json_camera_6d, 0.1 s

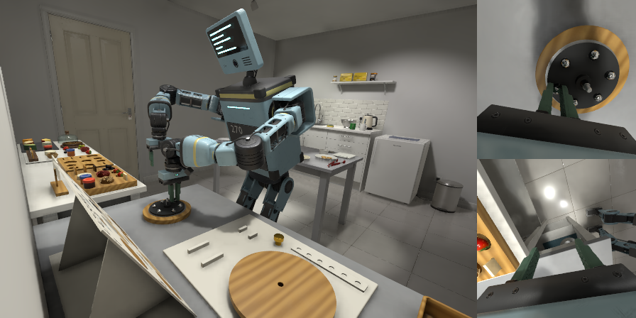R -388 17 1119, -5 96 26, 78 -12 62, 70. L -260 159 921, -5 97 25, -73 14 -67, 14. Base. Camera 1237, 5 -97 -25
{"right": {"position": [-0.388, 0.017, 1.119], "rotation": [-0.629, -0.233, 0.742, 0.776, -0.124, 0.619], "gripper": 0.070}, "left": {"position": [-0.260, 0.159, 0.921], "rotation": [0.684, 0.214, -0.697, -0.728, 0.138, -0.672], "gripper": 0.014}, "base": [0.000, 0.000, 0.000]}

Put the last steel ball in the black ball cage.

{"right": {"position": [-0.381, 0.033, 1.078], "rotation": [-0.629, -0.231, 0.742, 0.775, -0.120, 0.620], "gripper": 0.070}, "left": {"position": [-0.260, 0.162, 0.921], "rotation": [0.684, 0.214, -0.697, -0.728, 0.138, -0.672], "gripper": 0.028}, "base": [0.000, 0.000, 0.000]}
